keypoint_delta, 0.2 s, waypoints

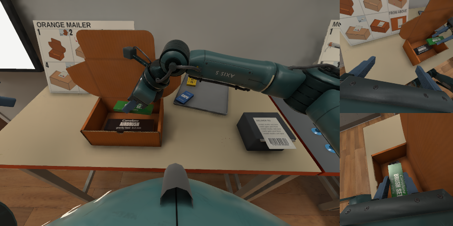R -125 299 318, -66 75 9, 15 1 99, 38. L -417 215 272, 41 74 54, 80 0 -60, 110. Base. Head 2 47. Camera 427, 0 73 68, 100 0 0

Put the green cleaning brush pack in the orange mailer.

R462506513507500491492499472 L500501498501498504501496503 B500500500
